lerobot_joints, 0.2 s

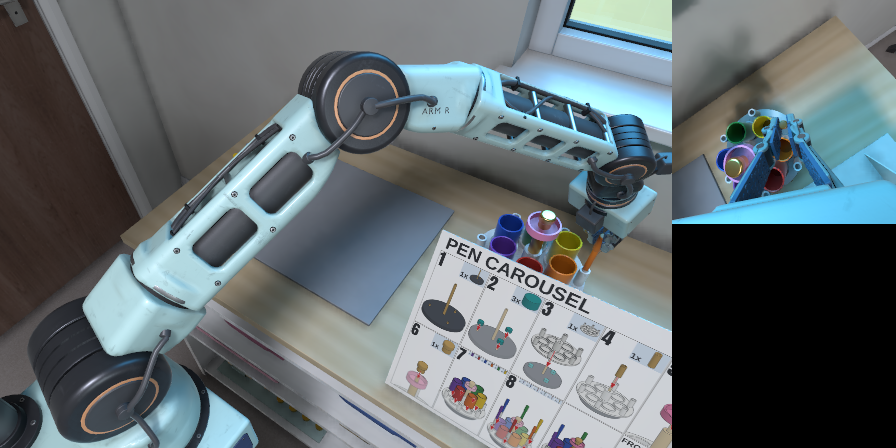R joints 16 56 -32 66 47 43 -39, 676 -380 178, 41 -14 -90, -34 -94 -1, 12. Torso joints 340. Base. Camera -7 -331 822, 53 40 -74, 57 -82 -4
{"j1.pos": 16.1, "j2.pos": 56.3, "j3.pos": -31.7, "j4.pos": 66.3, "j5.pos": 46.9, "j6.pos": 43.3, "j7.pos": -39.1, "grip.pos": 9, "t1.pos": 340.5, "forward.pos": 0.0, "left.pos": 0.0, "turn_left.pos": 0.0}

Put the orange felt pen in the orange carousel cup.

{"j1.pos": 16.4, "j2.pos": 56.4, "j3.pos": -31.6, "j4.pos": 65.9, "j5.pos": 47.0, "j6.pos": 43.9, "j7.pos": -39.0, "grip.pos": 20, "t1.pos": 340.5, "forward.pos": 0.0, "left.pos": 0.0, "turn_left.pos": 0.0}
